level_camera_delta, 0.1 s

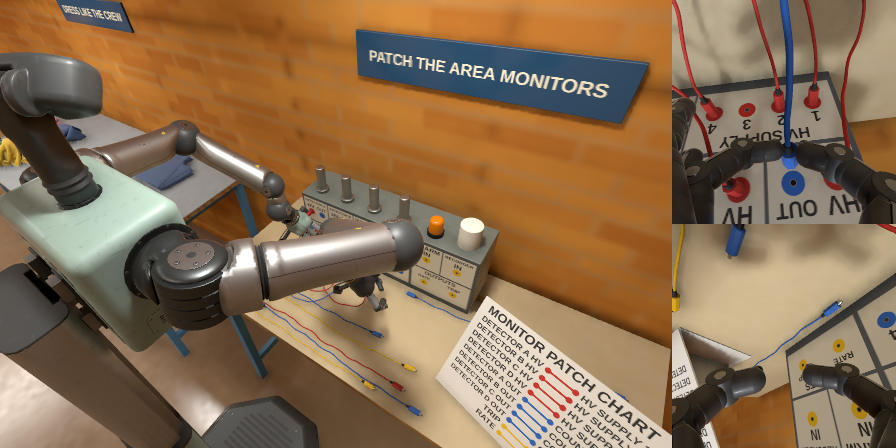R 61 916 666, 57 82 9, -7 -6 100, 26, tips 0 -23 129, 23 102 130, 0 21 130, -23 103 129. L -173 908 960, 28 85 45, -71 -14 69, 8, tips 0 18 130, 23 -76 146, 0 -8 132, -23 -77 146. Base. Camera 1071, -6 68 73, 100 9 0

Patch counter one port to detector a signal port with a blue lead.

R500500500500500500499t500499500i500500500m500500500r500501500 L509492512500499500492t500489493i500500501m500517488r500500501 B500500500
